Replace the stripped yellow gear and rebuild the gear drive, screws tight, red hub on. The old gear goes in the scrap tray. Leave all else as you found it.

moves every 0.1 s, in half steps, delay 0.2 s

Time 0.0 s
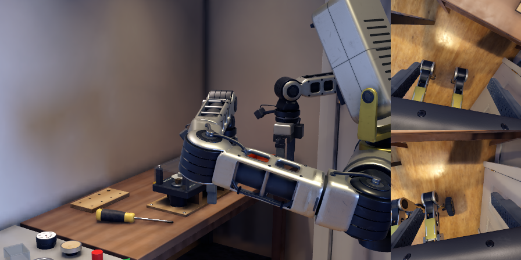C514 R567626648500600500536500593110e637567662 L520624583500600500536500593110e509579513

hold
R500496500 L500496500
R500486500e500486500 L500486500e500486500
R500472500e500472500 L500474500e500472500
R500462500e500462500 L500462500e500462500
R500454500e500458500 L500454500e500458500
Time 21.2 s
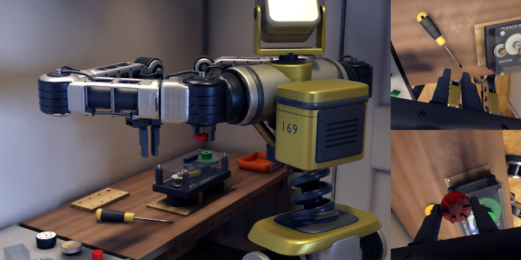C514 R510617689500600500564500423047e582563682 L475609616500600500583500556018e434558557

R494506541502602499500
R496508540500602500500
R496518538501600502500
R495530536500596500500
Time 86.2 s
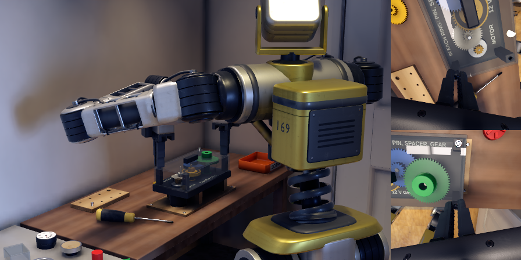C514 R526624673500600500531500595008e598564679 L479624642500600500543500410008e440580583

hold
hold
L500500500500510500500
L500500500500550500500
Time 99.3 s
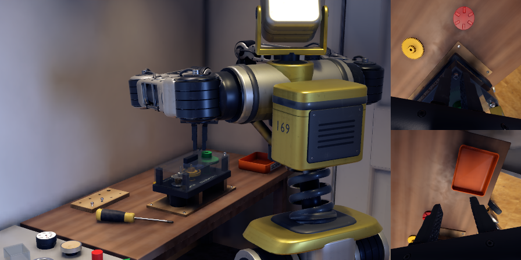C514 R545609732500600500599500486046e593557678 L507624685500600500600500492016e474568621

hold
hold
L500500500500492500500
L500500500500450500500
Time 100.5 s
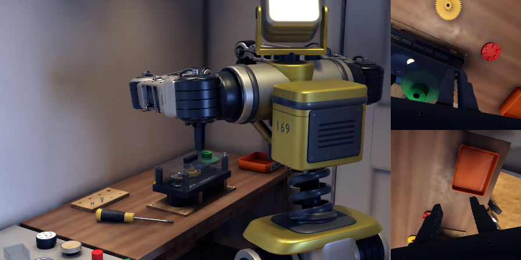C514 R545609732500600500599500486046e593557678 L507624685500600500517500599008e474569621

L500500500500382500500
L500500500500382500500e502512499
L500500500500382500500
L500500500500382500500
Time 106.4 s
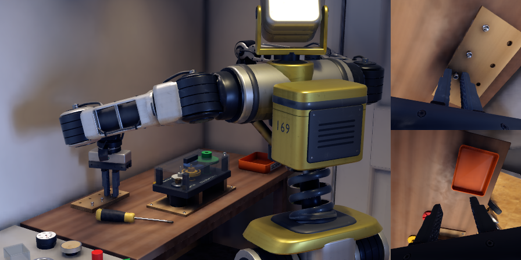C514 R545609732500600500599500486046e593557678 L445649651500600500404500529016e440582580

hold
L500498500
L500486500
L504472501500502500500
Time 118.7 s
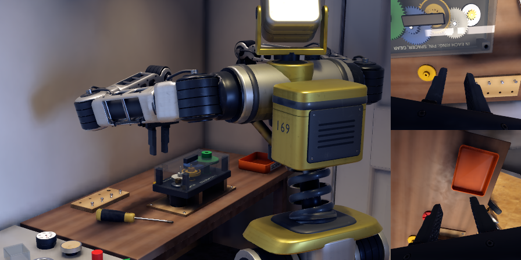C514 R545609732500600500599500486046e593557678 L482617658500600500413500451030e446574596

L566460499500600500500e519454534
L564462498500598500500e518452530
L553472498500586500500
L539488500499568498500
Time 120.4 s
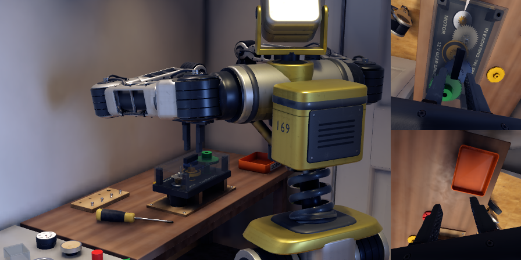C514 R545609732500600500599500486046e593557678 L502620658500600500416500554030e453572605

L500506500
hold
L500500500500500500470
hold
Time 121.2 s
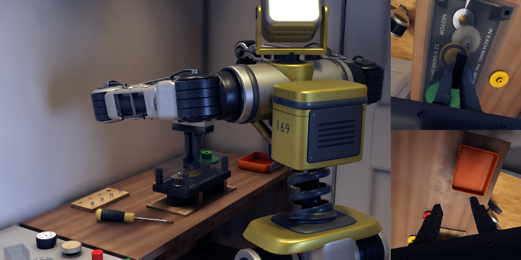C514 R545609732500600500599500486046e593557678 L502624658500600500416500554013e453573605

L500486500
R498500499 L500470500
R493500487500502500500 L500454500
R487498473500506500500 L502446499
R476498448500510500500 L502444499
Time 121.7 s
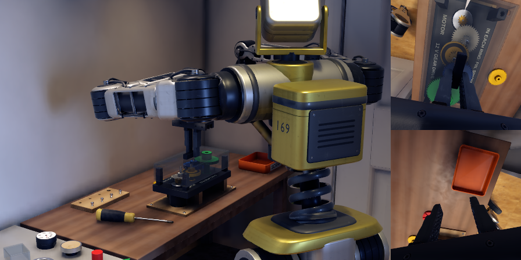C514 R544609731500600500599500486046e593557678 L502619658500600500416500554013e453571605

R464498427500514500500 L498446499
R456500410500518500500e521492501 L486446493
R453500403500520500500 L469450483e475454478
R453498401500520500500 L439470466e456462452
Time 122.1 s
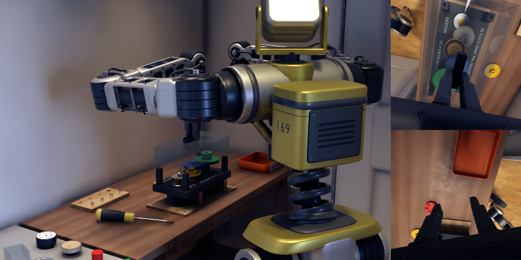C514 R536609716500600501597500476046e598557679 L501607657500600500416500554013e452565605

R451496401498520501500 L413492455
R449498402498520501500 L401504448
R452500403500518500500 L399504448
R453498403500518500500 L401502448
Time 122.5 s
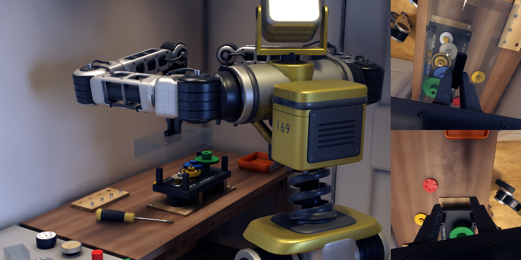C514 R525608694500600500592500461046e596556678 L484603648500600500416500554013e441561591

R453500403498520501500 L403500447
R457512414498518501500 L401500448
R465526431498514501500 L402502450
R481532460500508500500 L402504450
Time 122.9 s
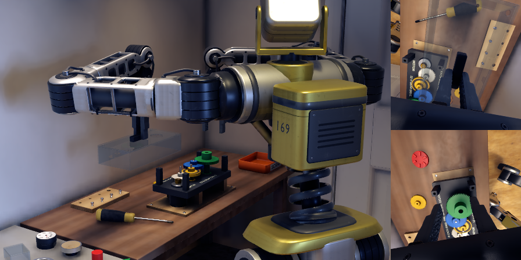C514 R515609674500600500586500449046e587556677 L462604637500600500416500555013e433562571

R494530485 L404502449
R499518498 L408500450
L416500456
L437500467
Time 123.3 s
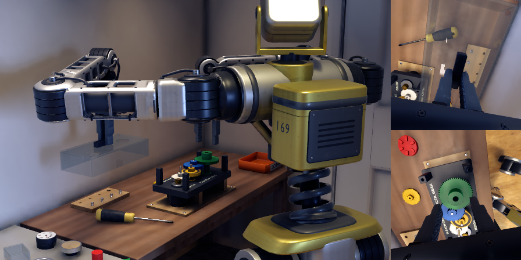C514 R512615668500600500584500446046e584559676 L441605625500600500416500554013e431562555

L464500481
L483500492
hold
R500500500 L500498500
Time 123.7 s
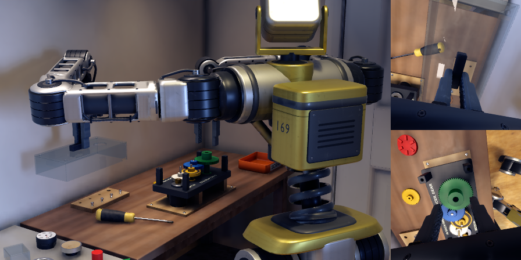C514 R512615668500600500584500446046e584559676 L431605620500600500416500555013e431562549

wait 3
R500510500
R500520500
R500532500
R499540498
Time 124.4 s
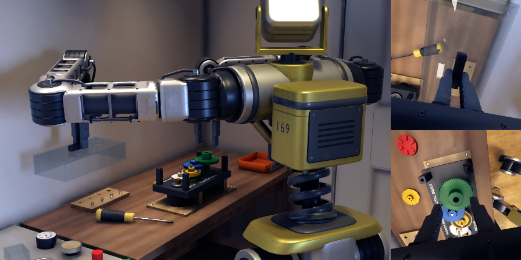C514 R512617668500600500584500446046e584560676 L431605620500600500416500554013e431562549

R499536498
R500526500
R502514499
hold
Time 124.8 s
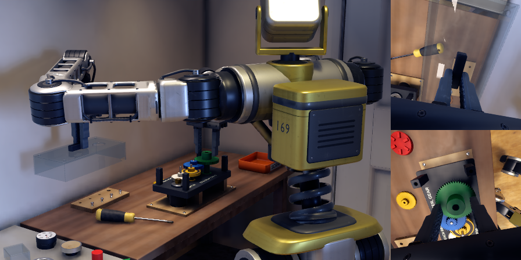C514 R512624668500600500584500446046e584563676 L431605621500600500416500554013e431562549

hold
R500500500500500500460
R500500500500500500460
R500500500500500500466
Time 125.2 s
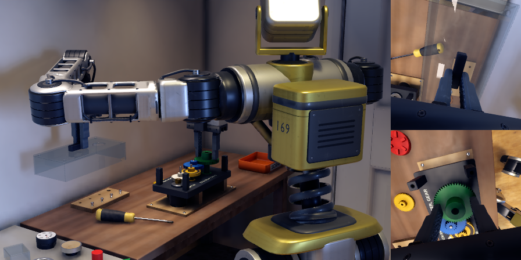C514 R512625668500600500584500446034e584564676 L431605621500600500416500554013e431562549

hold
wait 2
R500486500
R501472504
R511462518
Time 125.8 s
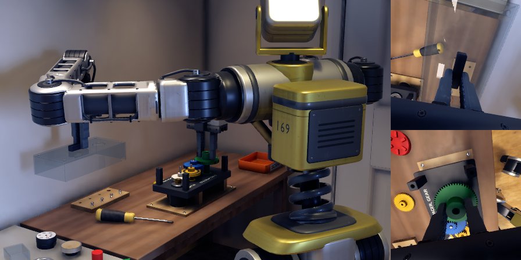C514 R512624668500600500584500446029e584563676 L431605621500600500416500554013e431562549

R524464537
R539480562
R553500581
R556516587
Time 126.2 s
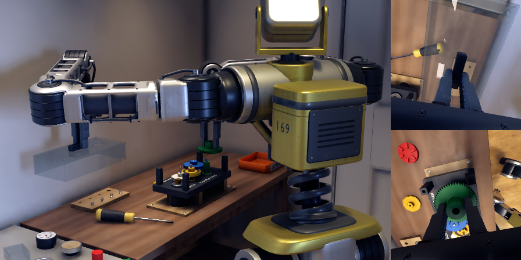C514 R517618676500600501584500446029e590560677 L431605620500600500416500554013e431562549

R550532580
R536562557
R521588532
R510598514
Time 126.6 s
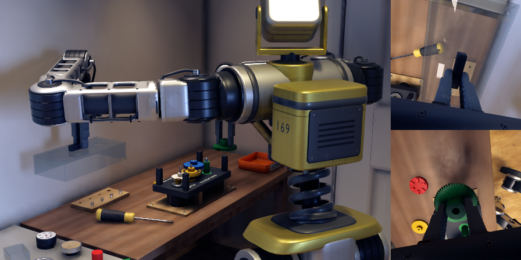C514 R528625692500600500584500446029e599564679 L431605620500600500416500554013e431562549

R501592504
R499570498
R499546498
R500528500
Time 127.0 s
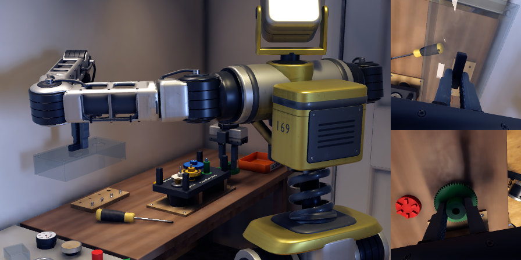C514 R529645694500600500584500446029e597573677 L431605621500600500416500554013e431562549

R500520500
R500510500
hold
R500500500
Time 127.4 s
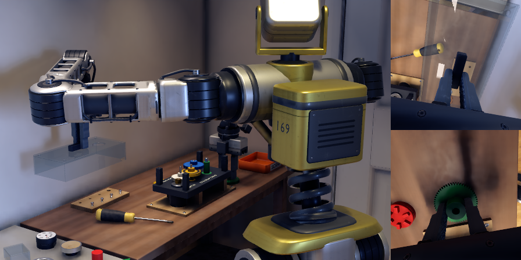C514 R529650694500600500584500446029e597576677 L431605621500600500416500554013e431562549

hold
R500500500500500500517
hold
hold
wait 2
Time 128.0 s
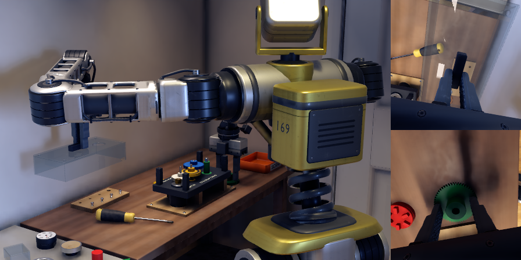C514 R529650694500600500584500446046e597576677 L431605621500600500416500554013e431562549

hold
R500486500
R499466498
R493440489
R484418479500500500488
R475406469
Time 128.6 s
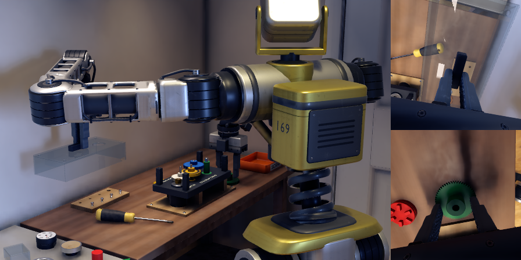C514 R529645694500600501584500446046e597572678 L431605621500600500416500554013e431562549

R466406459e478450502
R454422444
R444440430
R438456421
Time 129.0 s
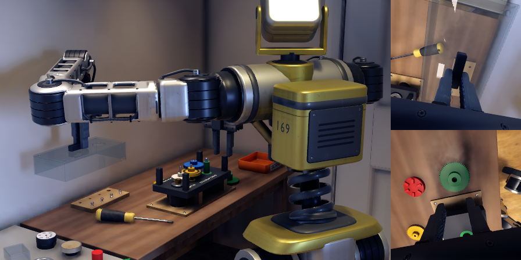C514 R523625686500600501584501446034e593562678 L431605621500600500416500554013e431562549

R437468419
R440486423
R447502433
R469518461
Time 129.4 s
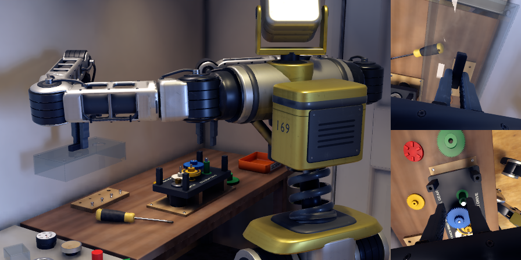C514 R509616669500600501584500446034e579559674 L431605620500600500416500554013e431562549

R490526486
R499520498
hold
hold
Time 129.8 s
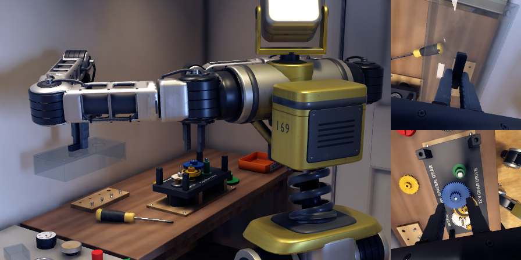C514 R503620662500600500584500446034e574561672 L431605621500600500416500554013e431562549

hold
R499514502
R498530501
R500538500
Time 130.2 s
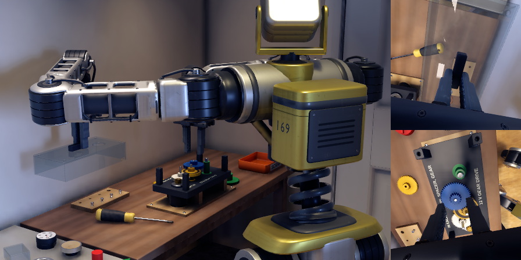C514 R503621662500600501584500446034e574562672 L431605620500600500416500554013e431562549

R500534500
R500520500
hold
hold
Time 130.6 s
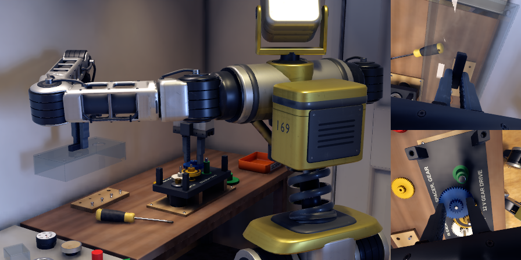C514 R503628662500600500584500446034e574565672 L431605621500600500416500554013e431562549

R500500500500500500466
hold
hold
hold
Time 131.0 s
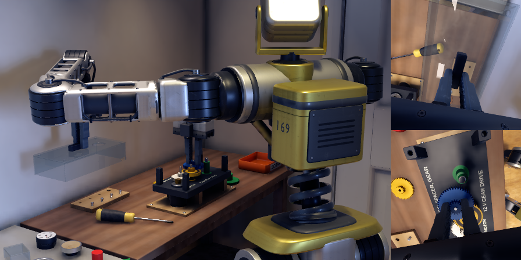C514 R503628662500600500584500446018e574565672 L431605620500600500416500554013e431562549

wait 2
R500484500
R502468501
R507454513
R513450527
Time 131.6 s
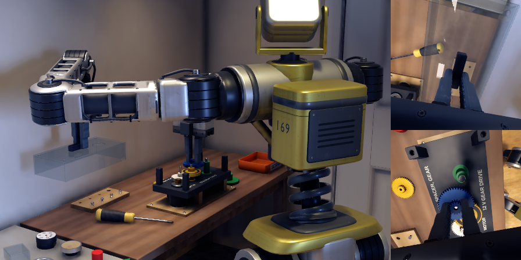C514 R503625662500600500584500446018e574564672 L431605620500600500416500554013e431562549

R527468561
R541494593
R549508605
R549512605
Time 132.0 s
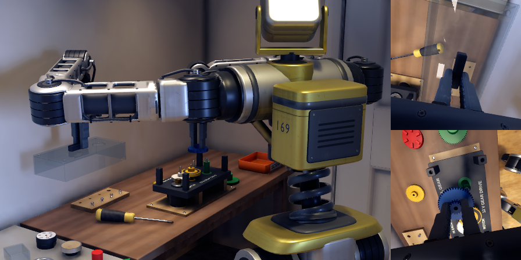C514 R509618675500600500584500446018e581560675 L431605620500600500416500554013e431562549

R547524599
R546542595
R542560588
R536570581
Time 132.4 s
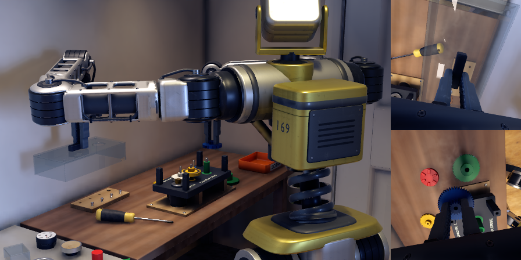C514 R519624697500600500584500446018e589563677 L431605620500600500416500554013e431562549

R535576576
R530578567
R519570540
R506558515
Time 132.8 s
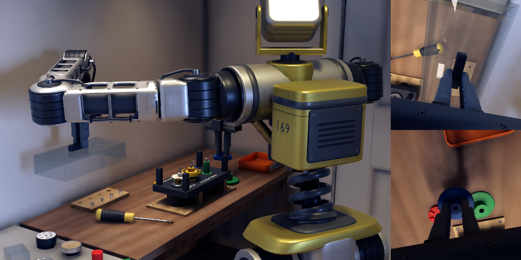C514 R527640714500600500584500446018e587572676 L431605621500600500416500554013e431562549

R499540502500500500500
R498526501
R499512498
hold
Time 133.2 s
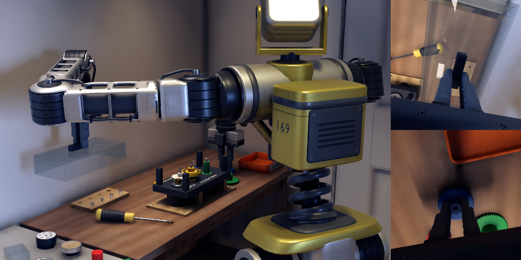C514 R528650716500600500584499446018e584577674 L431605620500600500416500554013e431562549

hold
R500500500
hold
R500500500500500500516
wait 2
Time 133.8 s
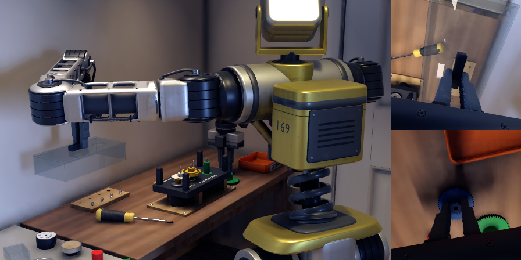C514 R528650716500600500584500446018e584577674 L431605620500600500416500554013e431562549

R500500500
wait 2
R499484498
R496464491
R485442469
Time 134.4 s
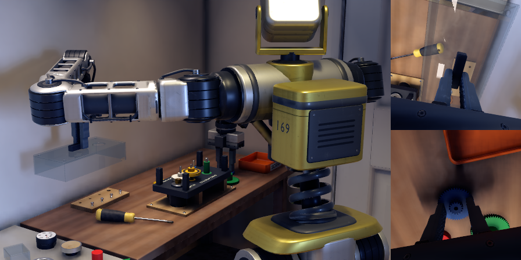C514 R528649715500600500584500446034e585576674 L431605621500600500416500554013e431562549

R476430440
R469424423
R465426416
R464430410
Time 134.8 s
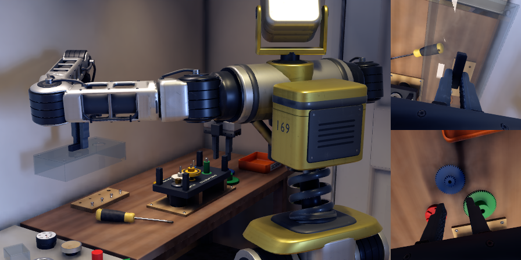C514 R523635704500600500584500446034e589569677 L431605620500600500416500554013e431562549

R463436406
R459452401
R455468394
R455478392e455482487
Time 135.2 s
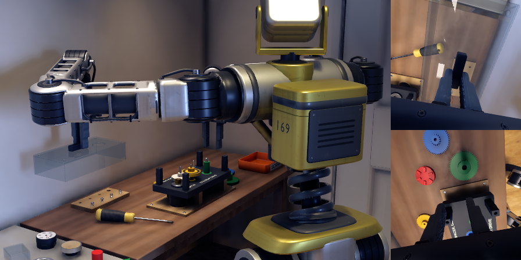C514 R515621683500600500584500446034e586562677 L431605620500600500416500554013e431562549

R455482392
R458492397
R463506408
R477522444
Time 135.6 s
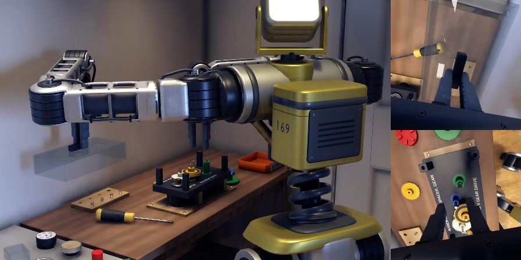C514 R504617660500600500584500446034e575560673 L431605620500600500416500554013e431562549

R492530479
R499522498
hold
hold
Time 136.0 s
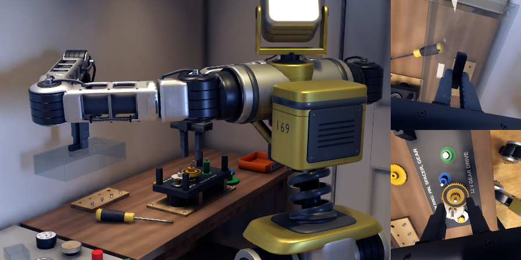C514 R501622652500600500584500446034e571562671 L431605621500600500416500554013e431562549

hold
R500516500
R500532500
R500538500
R500532500
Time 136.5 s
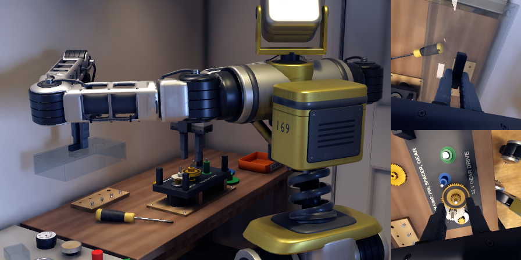C514 R501625653500600500584500446034e571564671 L431605620500600500416500554013e431562549

R500520500
hold
hold
R499500498500500500466
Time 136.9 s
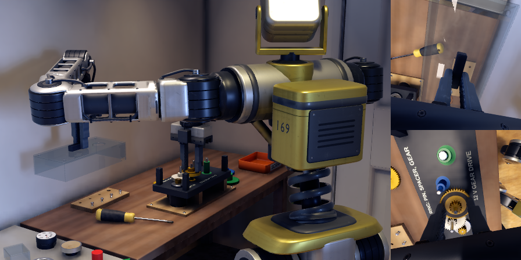C514 R501630653500600500584500446034e571566670 L431605621500600500416500554013e431562549

hold
hold
hold
hold
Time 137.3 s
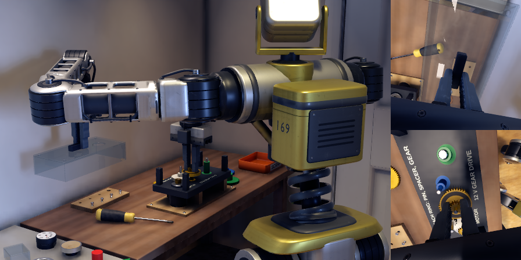C514 R501630652500600500584500446015e570566670 L431605620500600500416500554013e431562549

hold
R500484500
R501464502
R502446501
R506440509
R528458544
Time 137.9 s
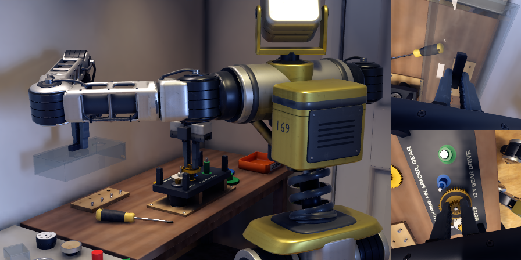C514 R501625653500600500584500446015e571563671 L431605620500600500416500554013e431562549

R553486581
R565502599
R566504600
R564506601
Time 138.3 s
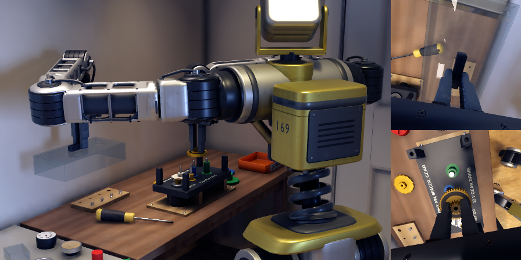C514 R509618665500600500584500446015e583560676 L431605621500600500416500554013e431562549

R566508600
R565518599
R563528597
R561534596
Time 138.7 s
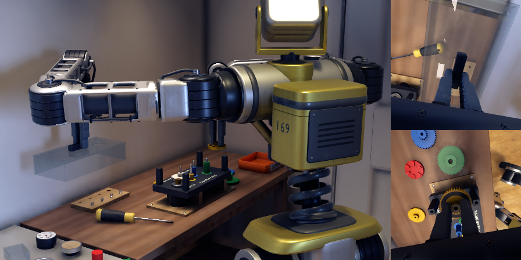C514 R524620687500600500584500446015e597561679 L431605621500600500416500554013e431562549

R562538595
R562540595
R561540596
R560538592
